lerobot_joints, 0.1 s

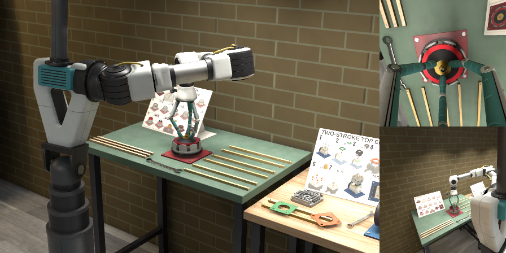R joints 110 54 -110 108 -85 79 -81, 495 -200 85, 1 0 -100, 69 -72 0, 29, tips 0 -21 200, 18 11 200, -18 11 200. Torso joints 262. Camera -1306 -1213 827, 83 46 -32, 48 -88 -1
{"j1.pos": 110.3, "j2.pos": 53.5, "j3.pos": -109.9, "j4.pos": 107.7, "j5.pos": -85.4, "j6.pos": 79.0, "j7.pos": -81.5, "grip.pos": 17, "thumb_x.pos": 0.0, "thumb_y.pos": -21.4, "thumb_z.pos": 199.7, "index_x.pos": 17.9, "index_y.pos": 10.6, "index_z.pos": 199.8, "middle_x.pos": -18.2, "middle_y.pos": 10.6, "middle_z.pos": 199.9, "t1.pos": 261.6}

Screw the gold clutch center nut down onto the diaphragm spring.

{"j1.pos": 109.3, "j2.pos": 53.8, "j3.pos": -108.6, "j4.pos": 107.7, "j5.pos": -85.7, "j6.pos": 79.5, "j7.pos": -119.6, "grip.pos": 17, "thumb_x.pos": 0.0, "thumb_y.pos": -20.9, "thumb_z.pos": 199.3, "index_x.pos": 17.8, "index_y.pos": 10.8, "index_z.pos": 199.8, "middle_x.pos": -17.8, "middle_y.pos": 10.7, "middle_z.pos": 200.0, "t1.pos": 261.7}
